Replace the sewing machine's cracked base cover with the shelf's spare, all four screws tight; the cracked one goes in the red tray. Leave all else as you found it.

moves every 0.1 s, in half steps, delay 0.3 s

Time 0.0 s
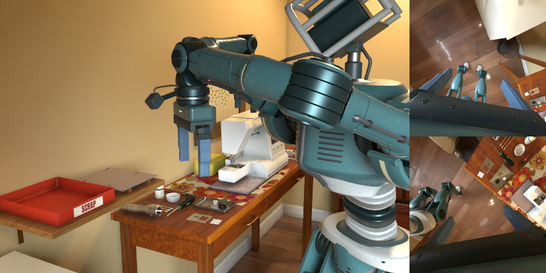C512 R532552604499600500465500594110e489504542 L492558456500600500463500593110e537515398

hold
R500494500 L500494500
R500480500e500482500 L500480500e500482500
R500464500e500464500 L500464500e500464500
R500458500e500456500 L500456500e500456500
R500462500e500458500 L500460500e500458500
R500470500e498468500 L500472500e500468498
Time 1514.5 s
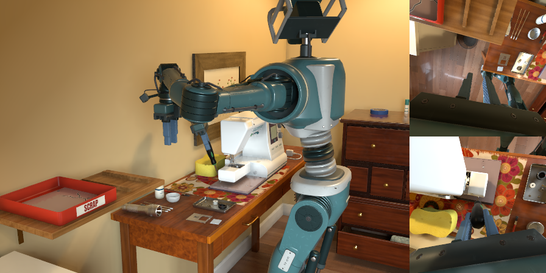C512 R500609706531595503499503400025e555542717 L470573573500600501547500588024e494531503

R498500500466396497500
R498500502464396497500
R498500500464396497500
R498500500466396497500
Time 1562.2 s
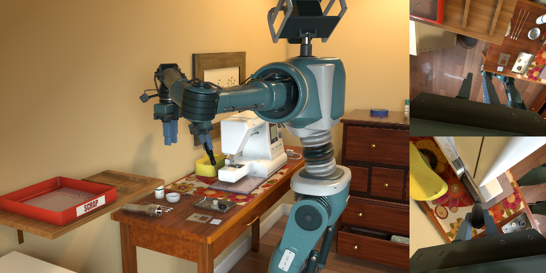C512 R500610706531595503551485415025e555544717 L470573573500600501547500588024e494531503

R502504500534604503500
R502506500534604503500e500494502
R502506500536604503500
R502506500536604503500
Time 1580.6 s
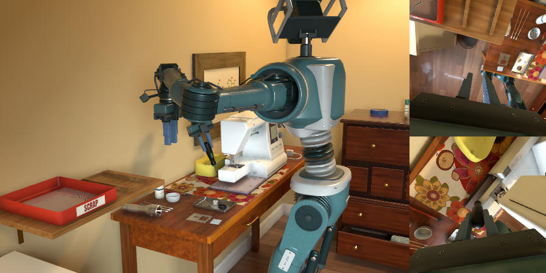C512 R499610706532595502589469534025e554544716 L470573573500600501547500588024e494531503

R504506500536606503500
R504506500536606503500
R504506500536606503500
R504506500536606503500
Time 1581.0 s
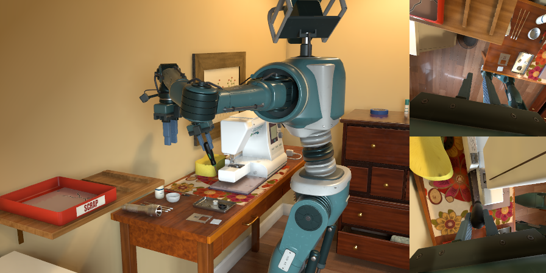C512 R500610706532595502579475444025e555544717 L470573573500600501547500588024e494531503

R502506500536606503500
R502506500536606503500
R502506500536606503500
R502506500536604503500
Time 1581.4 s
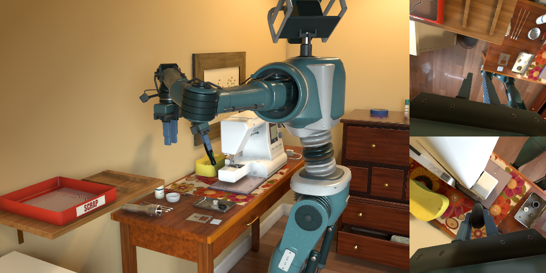C512 R500610706531595502524495403025e555544717 L470573573500600501547500588024e494531503

R502506500536604503500
R502506500536606503500
R502506502534606503500
R500506502534606503500e498496500
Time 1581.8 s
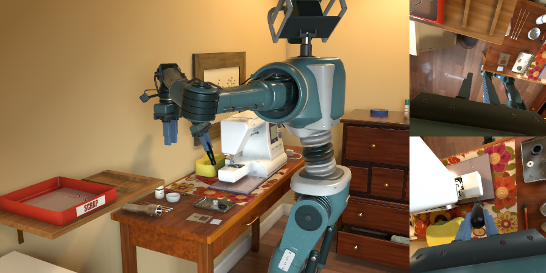C512 R500610705531595503441522422025e555545717 L470573573500600501547500588024e494531503

R500506500536606503500
R500508500536606503500
R500506502536606503500
R500506502534606503500
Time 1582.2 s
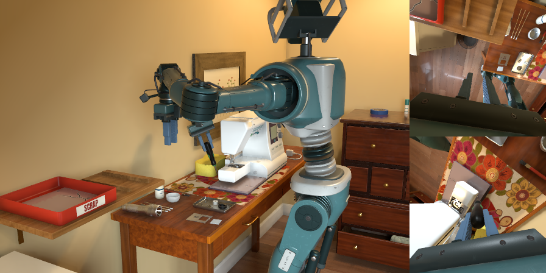C512 R500610705531595502406531484025e555544717 L470573573500600501547500588024e494531503

R500508502534604503500
R502506502532598503500
R502502502522562502500
R502498502506516499500
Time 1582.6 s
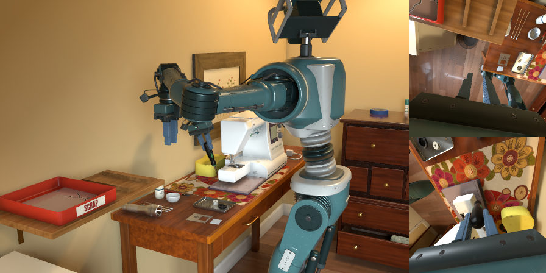C512 R499610706531595502431521569025e554544716 L470573573500600501547500588024e494531503

R502498502486462499500
R502498500472418497500
R502498498468400497500
R502500498468396497500
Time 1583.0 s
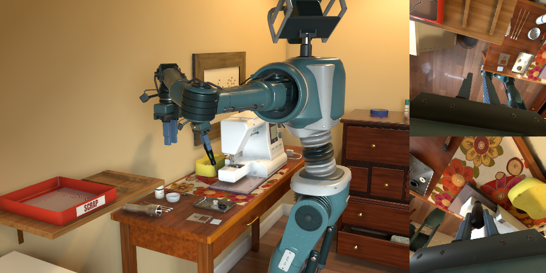C512 R499610706531595502456512589025e555544717 L470573573500600501547500588024e494531503

R502500500465396495500
R502500500465396495500
R502498500465396495500
R502498502466396497500
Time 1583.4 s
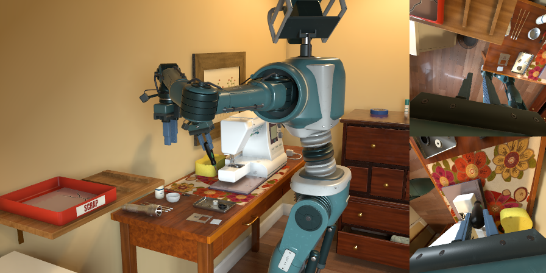C512 R500610705531595503413527540025e555544717 L470573573500600501547500588024e494531503

R502500502464396497500
R500500502464396497500
R500500500466396497500
R500500500466396497500
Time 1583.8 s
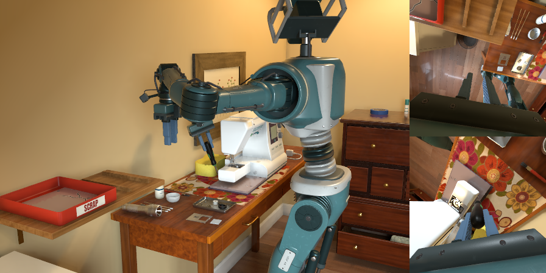C512 R500610705531595503413530460025e555544717 L470573573500600501547500588024e494531503

R500500502464396497500
R500500502464396497500
R500500502464396497500
R498500502464396499500
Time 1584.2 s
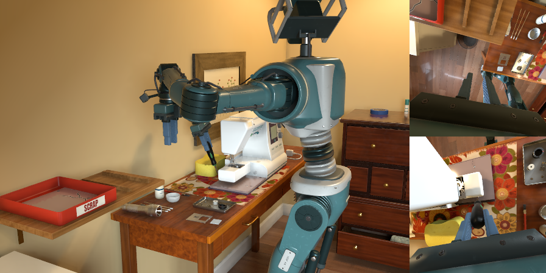C512 R500610706532595503480510403025e555544717 L470573573500600501547500588024e494531503

R498500502464396499500
R498500500466396497500
R498500500466396497500
R498500500466396497500
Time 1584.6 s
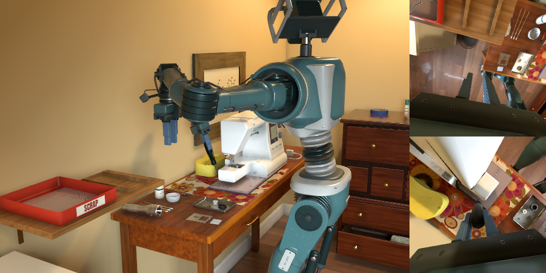C512 R500610706531595502555484418025e555544717 L470573573500600501547500588024e494531503

R498500500464396497500
R498500500464396497500
R498500500466396497500
R498500498466396497500
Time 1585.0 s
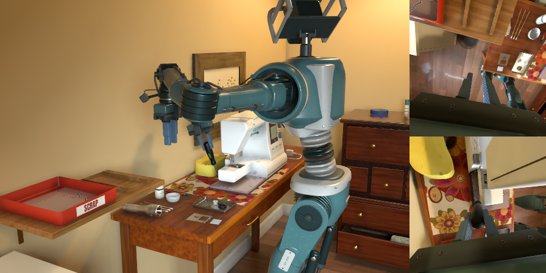C512 R499610706531595503594469486025e555544717 L470573573500600501547500588024e494531503

R498500498466396497500
R498500498464396497500
R500500498464396497500
R500500498468404497500
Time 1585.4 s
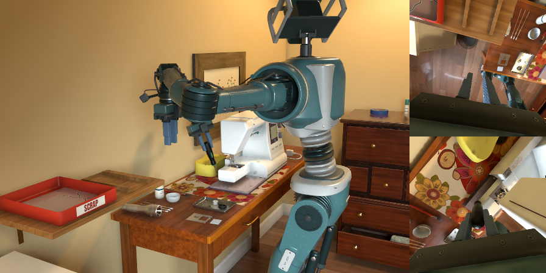C512 R499610706531595503579472555025e554544716 L470573573500600501547500588024e494531503

R502504500480440498500
R502508500492478499500
hold
hold
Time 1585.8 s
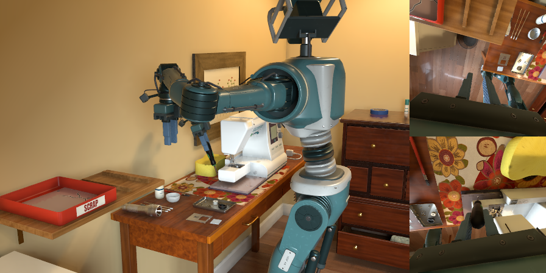C512 R499610706532595502516492598025e554544716 L470573573500600501547500588024e494531503

hold
R502506502514544503500
R502506502530588503500
R502506502536604503500
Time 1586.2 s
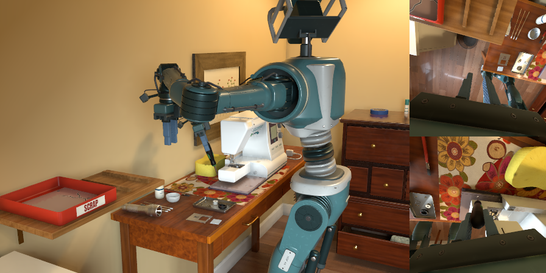C512 R499610706532595502506495600025e554544716 L470573573500600501547500588024e494531503

R502506502536606503500
R502506502536606503500
R504506502536606503500
R504506502537606505500
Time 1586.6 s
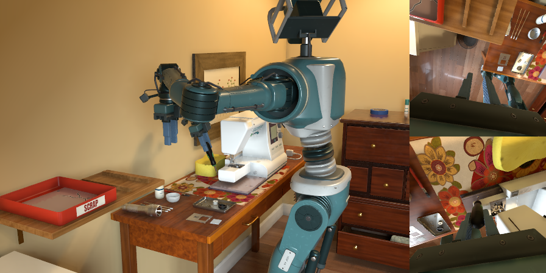C512 R499610706532595502561477576025e554545716 L470573573500600501547500588024e494531503

R504506502536606503500
R504506502536606503500e504494504
R504506502536606503500
R504506500536606503500
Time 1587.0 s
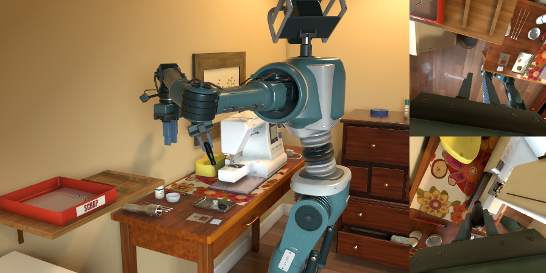C512 R499610706532595502595468503025e555545716 L470573573500600501547500588024e494531503

R504506500536606503500
R504506500536606503500
R504506500536606503500
R504506500536606503500
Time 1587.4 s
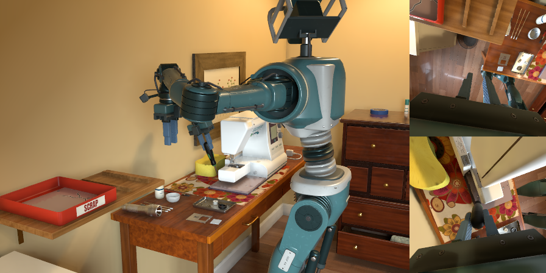C512 R500610706532595502567480428025e555544717 L470573573500600501547500588024e494531503

R502506500536606503500
R502506500536606503500
R502506500536606503500
R502506500536606503500
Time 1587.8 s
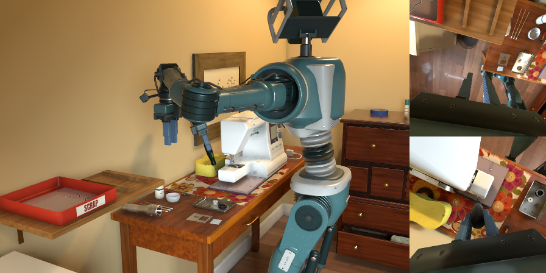C512 R500610706531595502495504400025e555544717 L470573573500600501547500588024e494531503

R502506500536606503500
R500506500536606503500
R500508500536606503500
R500508500536606503500
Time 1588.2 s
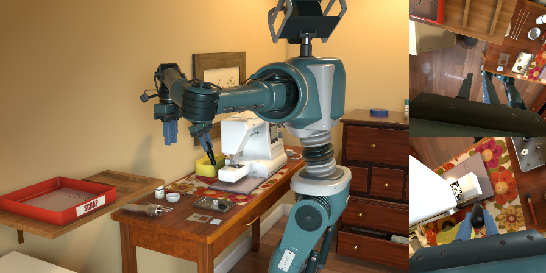C512 R500610705531595503427526437025e555544717 L470573573500600501547500588024e494531503

R500506502534606503500
R502506502534606503500
R500506502536606503500
R500506502536606503500
